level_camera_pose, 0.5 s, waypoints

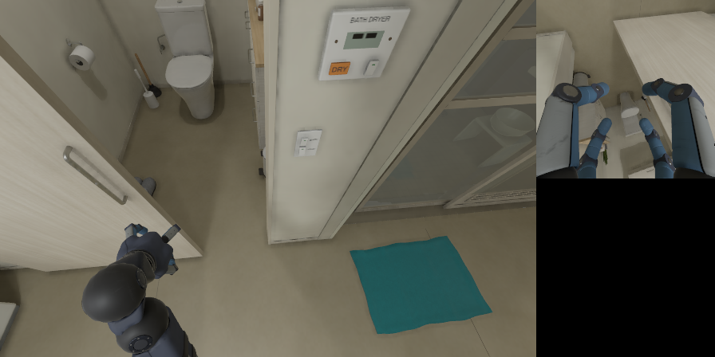R -274 542 157, -27 83 49, -64 -54 55, 70, tips 0 -43 147, 43 0 146, 0 43 146, -43 0 146. Base. Camera 1506, 0 84 54, 100 0 0
R432636289473583549436446555070t500500500i500500500m500500500r500500500 B500500500

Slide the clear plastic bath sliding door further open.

R447640282478583551433450554070
